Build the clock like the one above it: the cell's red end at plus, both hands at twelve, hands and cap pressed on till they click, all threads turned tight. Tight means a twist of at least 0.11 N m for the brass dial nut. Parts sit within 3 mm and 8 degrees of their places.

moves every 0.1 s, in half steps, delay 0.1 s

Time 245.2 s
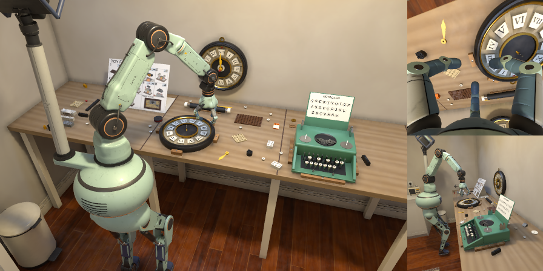C537 R506726585500600500452500588056t500464637i531518637m469518637e453604550

B500467500
B500467500
B500466500
B499465500
B499465500
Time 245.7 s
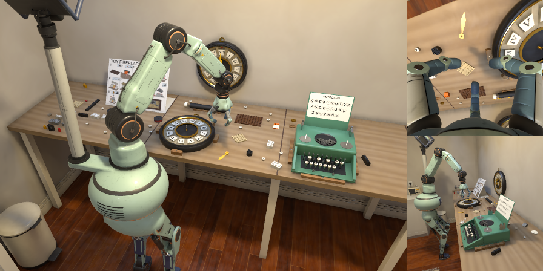C537 R523726579500600500453500588056t500464637i531518637m469518637e470604545

B499464500
B500463500
B500462500
B500462500
B499461500
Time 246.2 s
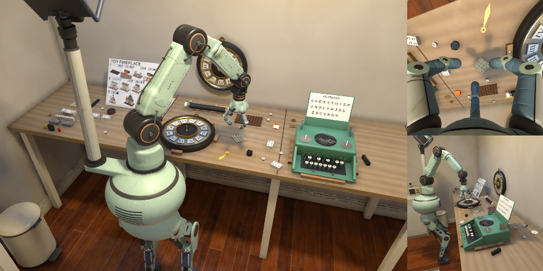C537 R543726574500600500453500588056t500464637i531518637m469518637e490604539

B499460500
B500461500
B500461500
B500460500
B499460500
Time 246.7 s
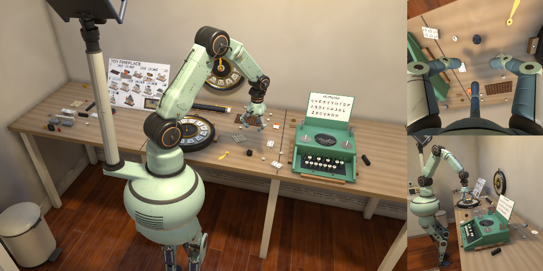C537 R561726568500600500453500588056t500464637i531518637m469518637e506604534

B499459500
B499459500
R500500500 B500458500
B500459499
B500458499
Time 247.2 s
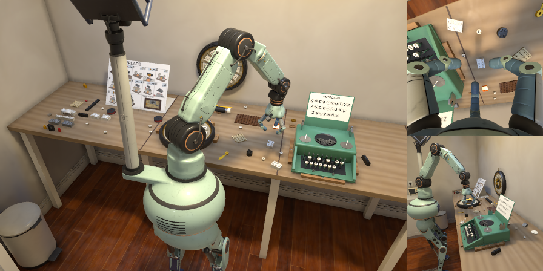C537 R583726561500600500453500588056t500464637i531518637m469518637e528604527

B499458500
B499459500
B499459500
B500458500
B500458500
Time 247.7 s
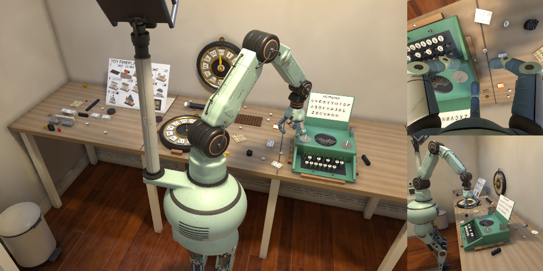C537 R604726555500600500453500588056t500464637i531518637m469518637e549604521

B500458500
B499459500
B499460500
B499459500
B500460500
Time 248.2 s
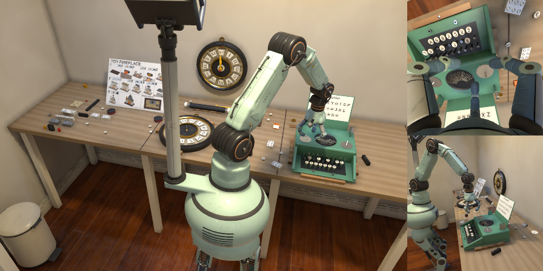C537 R626726548500600500453500588056t500464637i531518637m469518637e571604514

B500460500
B500461500
B499462500
B499461500
B499462500
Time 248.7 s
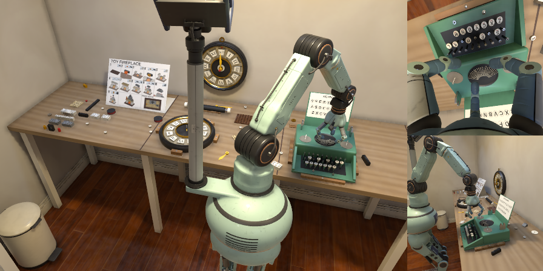C537 R646726542500600500453500588056t500464637i531518637m469518637e592604508

B500462500
B500463499
B500463499
B499465500
B499465500
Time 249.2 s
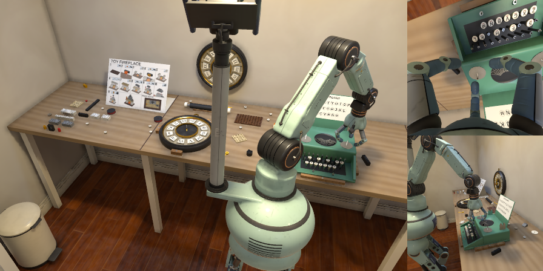C537 R666726536500600500453500588056t500464637i531518637m469518637e611604502

B500466500
B500466500
B500467500
B500468500
B499469500
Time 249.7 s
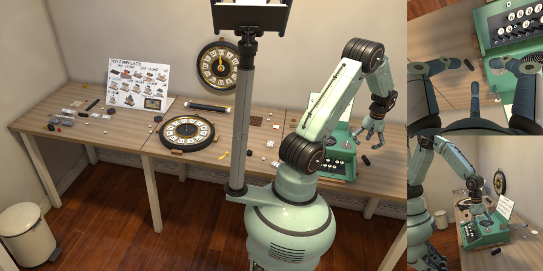C537 R685726530500600500453500588056t500464637i531518637m469518637e632604496

B499470500
B500471500
B500472500
B500473500
B500474500
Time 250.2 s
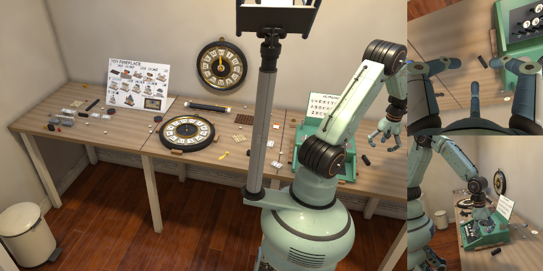C537 R700726526500600500453500588056t500464637i531518637m469518637e647604491

B499475500
B499476500
B500477500
B500478500
B500479500
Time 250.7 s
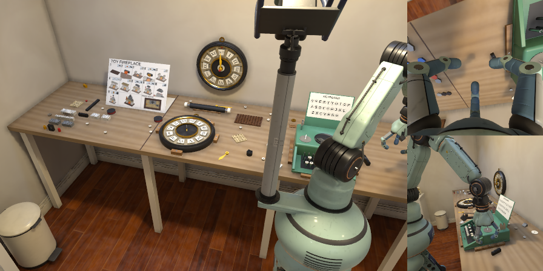C537 R711726522500600500453500588056t500464637i531518637m469518637e657604488

B500481500
B500482500
B500483500
B500484500
B499485500
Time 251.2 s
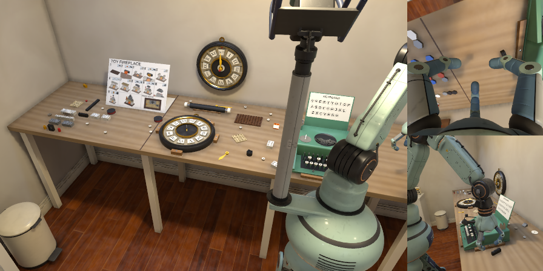C537 R721726519500600500453500588056t500464637i531518637m469518637e667604485

B499487500
B500488500
B500489500
B500490500
B500492500
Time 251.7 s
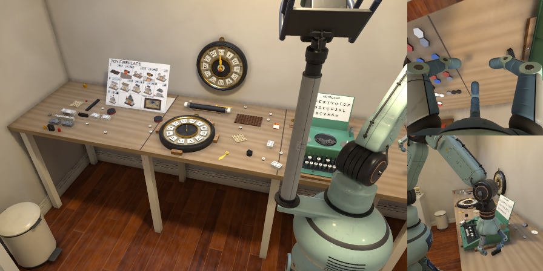C537 R728726517500600500453500588056t500464637i531518637m469518637e675604483

B500493500
B500494500
B500496500
B500497500
hold
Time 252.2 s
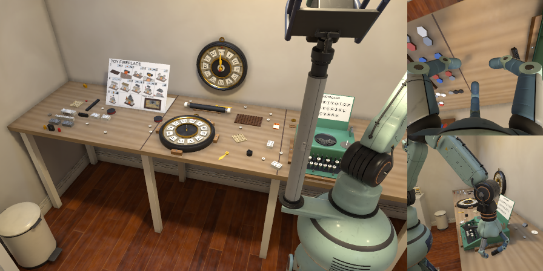C537 R731726516500600500453500588056t500464637i531518637m469518637e677604482

hold
hold
hold
B506500500
B519499500
B534499500
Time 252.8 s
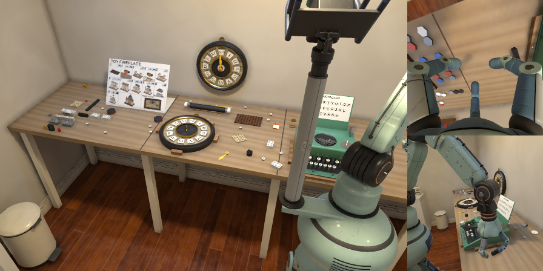C537 R731726517500600500453500588056t500464637i531518637m469518637e679604485

B548499500
B555499500
B557499501
B556499501
B548499500
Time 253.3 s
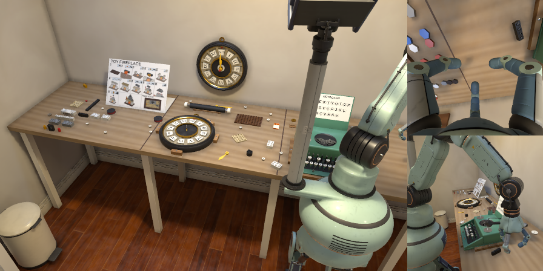C537 R738726541500600500453500588056t500464637i531518637m469518637e685604506

B535499500
B521499500
hold
hold
hold
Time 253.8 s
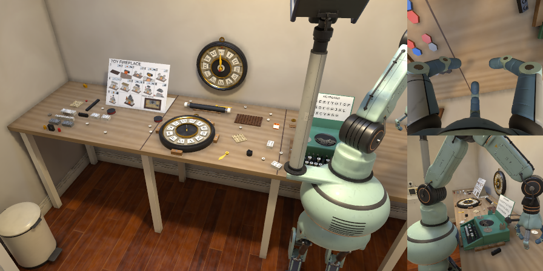C537 R744727557500600499453500588056t500464637i531518637m469518637e691604522

hold
hold
hold
hold
R496500516500504500500
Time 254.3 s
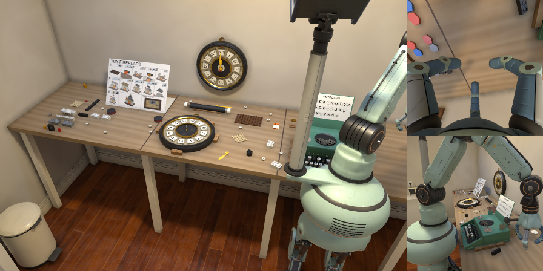C537 R743726556500600500453500588056t500464637i531518637m469518637e690604522

R492500539500510500500
R483500569500516500500
R478498594500522500500
R473498611500526500500
R468498617501530501500
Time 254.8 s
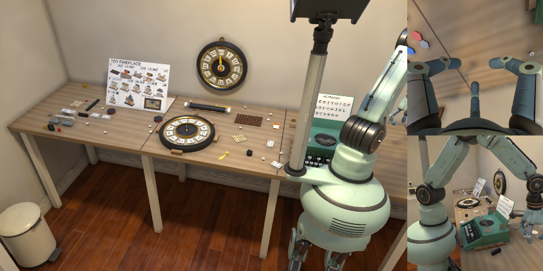C537 R740726570500600499463501593056t500464637i531518637m469518637e689607528

R465498615503530500500
R458498611503530500500
R442498599501534501500
R427502585501538501500
R421514574503536500500
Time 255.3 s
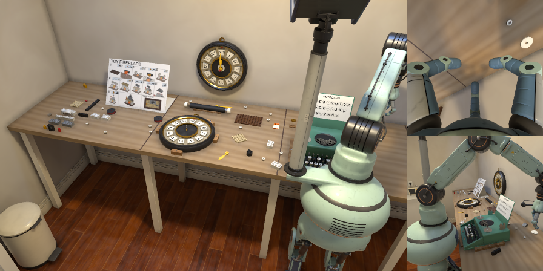C537 R729726600500600499491501600056t500464637i531518637m469518637e685616542

R423530568503532500500
R438550573501524501500
R451568580501518501500
R452578581500516500500
R451580577500514500500
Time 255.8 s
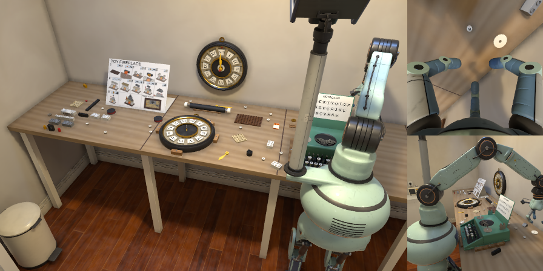C537 R711736620500600500518500598056t500464637i531518637m469518637e678626555

R456572563501512501500
R462566550503510500500
R477554531503506500500
R491540513
R499526504
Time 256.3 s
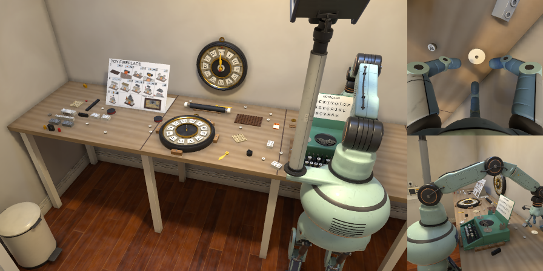C537 R700755636500600499528501596056t500464637i531518637m469518637e674648567

R500516500
hold
R500502500
hold
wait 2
R500508500t500502498i499499500m501500500
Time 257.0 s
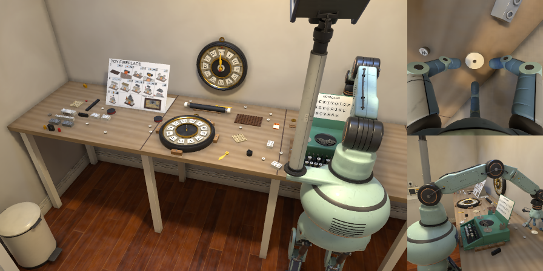C537 R700758636500600500528500596056t500464637i531518637m469518637e674649567

R500518500t500503499i496497499m504498499
R500532497500502500500t500501499i498499498m502499497
R500538497i498499499m502499499
R500536500t500503500i496498499m504498499
R500530500t500500499i500500499m500500499
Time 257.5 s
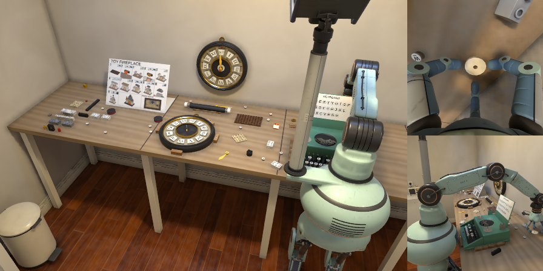C537 R700765635500600500529500596051t500466636i529516636m471517636e674653568

R500520500t500501500i499499499m501499499
R500512500t500502499i497498498m503498497
Rt500499500i502501500m498501500
Rt500499500m498501500
Rt500504499i494497499m506497499
Ri498499499m502499499
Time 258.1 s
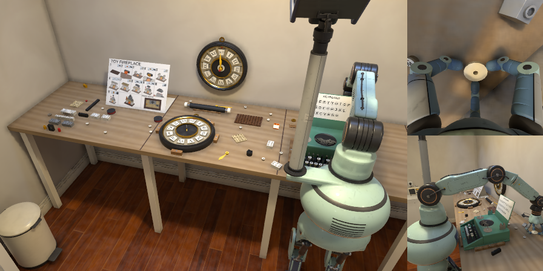C537 R700769635500600500529500596047t500467634i527515634m473515634e675657568

hold
Ri495497499m505497499
Rt500502500
Ri498499500m502499500
Rt500504499i498499499m502499499
Rt500506498i496498497m504498497
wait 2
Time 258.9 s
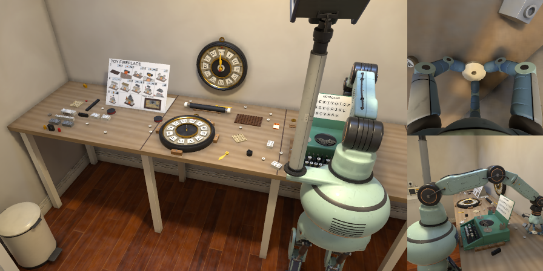C537 R700769635500600500529500596037t500473633i523513633m477513633e675657568

R500500500
R500498500
R500486500
R500472500
R501456499
R501438496
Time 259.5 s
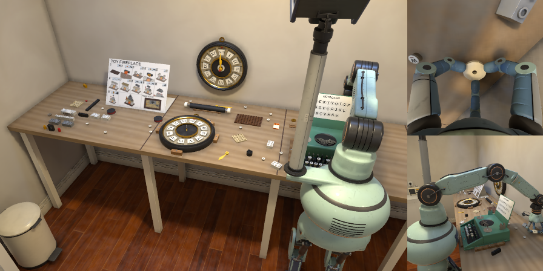C537 R700765635500600500529500596036t500473633i522513632m477514632e675654568

R505424483
R510418466500502500500
R516410447500504500500
R519408433497506500500
R518406427497506500500
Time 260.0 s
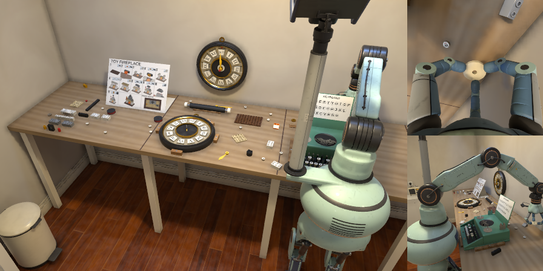C537 R702743627500600501531499595036t500473633i522513632m477514632e674635561

R524408427499506501500
R535416429500508500500
R547430432497512500500
R549448423497514500500
R538466412499516501500
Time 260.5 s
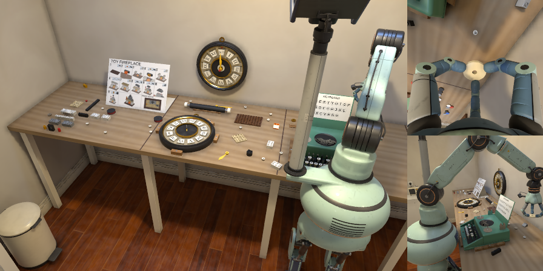C537 R711721607500600500539500592036t500474633i522513632m477514632e675612545

R514474396499516501500
R490478387499514499500i496499499m503496498
R473482391499512499500
R466484401497512500500
R471488425499510501500
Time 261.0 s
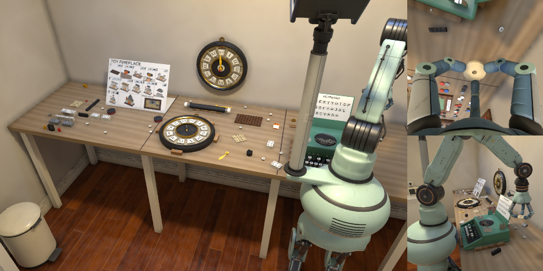C537 R710714577500600501552499586036t500474633i521513632m477513632e670595524

R481492453
R491496478497502500500
hold
hold
hold
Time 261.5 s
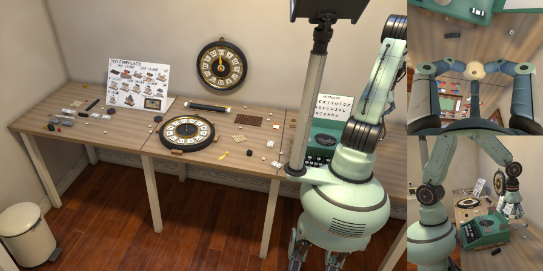C537 R708713570500600500554500584036t500474633i521513632m477513632e668592520

B499500500
B491500500
B478500500
B462500500
B450500500
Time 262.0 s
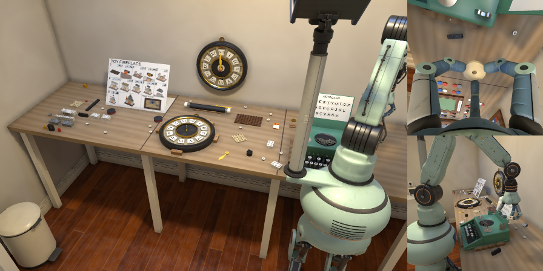C537 R706714566500600499554501584036t500474633i521513632m477513632e667592516

B445500500
Rt500504497i498498499m505497498 B445501500
B448501500
B458500500
B471500500
